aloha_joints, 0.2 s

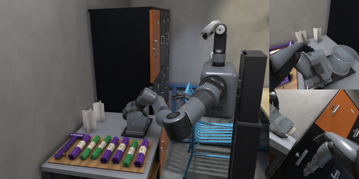R joints -20 102 -67 137 -89 -85 146, 291 -271 62, 78 1 -62, 62 0 78, 96, tips 17 -13 122, 29 106 123, 6 107 125, -18 107 121. L joints 32 77 -48 142 38 -52 96, 486 89 120, 0 -51 -86, -100 -5 3, 96, tips 17 15 121, 29 -103 124, 6 -97 125, -17 -97 121. Torso joints 607. Base. Camera 74 1252 663, 32 -90 -30, -95 -32 -4
[0.554, 1.340, -0.842, 2.471, 0.657, -0.913, 1.669, 1.00, 0.017, 0.015, 0.121, 0.029, -0.103, 0.124, 0.006, -0.097, 0.125, -0.017, -0.097, 0.121, -0.344, 1.773, -1.178, 2.388, -1.553, -1.486, 2.540, 1.00, 0.017, -0.013, 0.122, 0.029, 0.106, 0.123, 0.006, 0.107, 0.125, -0.018, 0.107, 0.121, 0.607, 0.000, 0.000, 0.000]

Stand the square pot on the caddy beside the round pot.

[0.530, 1.349, -0.841, 2.477, 0.632, -0.897, 1.676, 0.87, 0.017, -0.002, 0.125, 0.029, -0.097, 0.127, 0.006, -0.089, 0.125, -0.017, -0.092, 0.122, -0.344, 1.773, -1.178, 2.388, -1.554, -1.487, 2.540, 1.00, 0.017, -0.013, 0.122, 0.029, 0.106, 0.124, 0.006, 0.107, 0.125, -0.018, 0.107, 0.121, 0.607, 0.000, 0.000, 0.000]
